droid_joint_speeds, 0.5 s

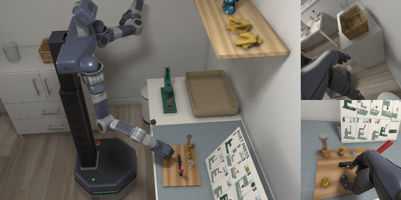R joints 59 20 -11 88 35 -76 -5, 464 -462 81, 24 37 -90, 85 -53 0, 21, tips 15 22 125, 15 72 125, 6 43 75, -10 40 66, -21 39 60. L joints 40 87 65 44 -104 -108 102, 254 696 287, 5 13 -99, 98 17 7, 96, tips 15 12 123, 21 -106 124, 4 -106 125, -13 -107 122, -28 -104 102. Torso joints 621. Base. Camera 360 -1492 1359, 2 76 -65, 100 -5 -3

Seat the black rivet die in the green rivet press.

[-0.04, -0.09, -0.01, -0.13, 0.01, 0.20, -0.11, 0.78, 0.000, 0.000, 0.000, 0.000, 0.000, 0.000, 0.000, 0.000, 0.000, 0.000, 0.000, 0.000, 0.000, 0.000, 0.000, 0.00, 0.00, 0.00, 0.00, 0.00, 0.00, 0.00, 0.00, 0.000, 0.000, 0.000, 0.000, 0.000, 0.000, 0.000, 0.000, 0.000, 0.000, 0.000, 0.000, 0.000, 0.000, 0.000, 0.000, 0.000, 0.000, 0.000]
